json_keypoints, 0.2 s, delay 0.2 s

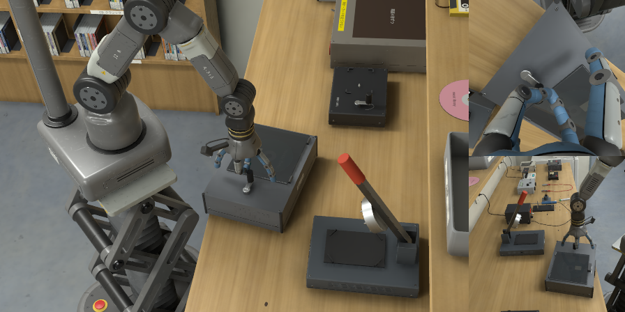R 220 -248 116, -1 1 -100, 84 54 0, 0, tips 0 1 118, 71 0 124, 0 5 123, -71 0 124. Camera -391 -1260 1364, 35 61 -71, 82 -57 -9
{"arm": {"points": [221.1, -249.7, 235.7, 211.9, -253.7, 115.7, 228.7, -242.9, 115.7], "thumb": [0.0, 0.6, 117.9], "index": [70.9, 0.0, 123.8], "middle": [0.0, 5.4, 123.3], "ring": [-70.7, 0.0, 123.7]}}

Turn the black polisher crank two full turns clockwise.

{"arm": {"points": [222.2, -248.5, 256.2, 213.0, -252.4, 136.2, 229.8, -241.6, 136.2], "thumb": [0.0, -15.8, 121.0], "index": [87.6, 0.0, 115.2], "middle": [0.0, 8.6, 118.5], "ring": [-88.9, 0.0, 114.2]}}
